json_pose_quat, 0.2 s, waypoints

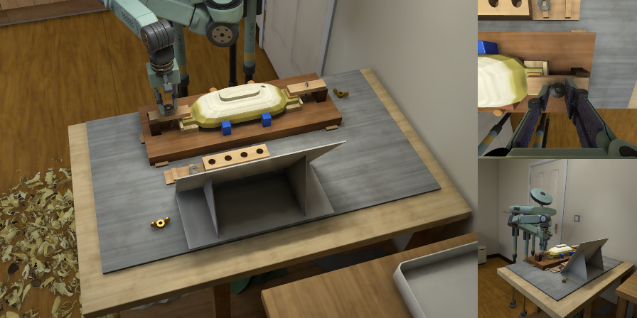R 499 -245 147, 0 0 -100, 0 -100 0, 28. Base. Camera 1520 -328 1120, -60 18 -78, 28 96 1
{"arm": {"position": [0.499, -0.245, 0.147], "rotation": [0.000, 1.000, -0.001, 0.000], "gripper": 0.028}, "base": [0.000, 0.000, 0.000]}

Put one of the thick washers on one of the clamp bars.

{"arm": {"position": [0.499, -0.245, 0.142], "rotation": [-0.002, 1.000, -0.001, 0.002], "gripper": 0.023}}
